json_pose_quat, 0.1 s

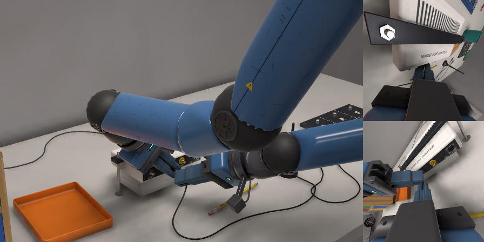R 513 115 61, 79 41 -45, 3 -76 -64, 3. L 546 119 70, 2 -67 -74, 2 -74 67, 7. Camera -246 749 611, 71 -59 -39, -63 -78 3
{"right": {"position": [0.513, 0.115, 0.061], "rotation": [0.315, -0.840, 0.137, -0.420], "gripper": 0.003}, "left": {"position": [0.546, 0.119, 0.070], "rotation": [0.362, 0.932, 0.015, 0.006], "gripper": 0.007}}

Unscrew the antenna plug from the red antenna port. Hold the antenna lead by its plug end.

{"right": {"position": [0.513, 0.116, 0.060], "rotation": [0.315, -0.840, 0.136, -0.420], "gripper": 0.000}, "left": {"position": [0.547, 0.119, 0.070], "rotation": [0.359, 0.933, 0.016, 0.006], "gripper": 0.022}}
